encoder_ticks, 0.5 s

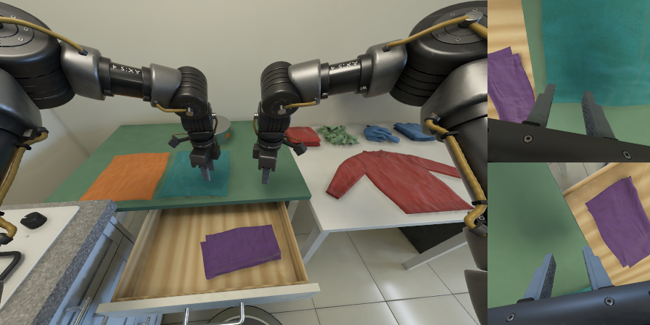R joints 119 10 -113 99 -68 26 101, 509 -83 932, 0 0 -100, -98 21 0, 38. L joints 120 11 -119 97 -63 25 73, 537 109 921, 2 0 -100, 98 -20 2, 38. Torso joints 615. Base. Head -1 41. Camera 135 -2 1319, 75 -2 -66, -2 -100 0
3405,2157,766,3177,1270,2342,3197,38,3415,2174,690,3149,1326,2338,2877,38,615,0,0,2048,2034,2518

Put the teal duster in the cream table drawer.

3400,2147,764,3151,1266,2348,3202,38,3412,2136,660,3033,1312,2402,2776,38,615,0,0,2048,2034,2518
